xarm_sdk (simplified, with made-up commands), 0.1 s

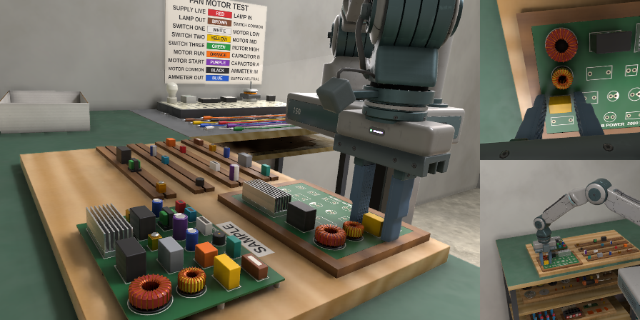R 462 508 44, 0 -1 -100, 13 -99 1, 33. Camera 784 785 216, -45 -86 -26, -89 45 6
arm.set_servo_cartesian([462.4, 508.1, 43.9, 179.6, -0.2, 7.7])
arm.set_gripper_position(252)

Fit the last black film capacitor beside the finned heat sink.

arm.set_servo_cartesian([462.4, 508.3, 49.5, 179.6, -0.2, 7.7])
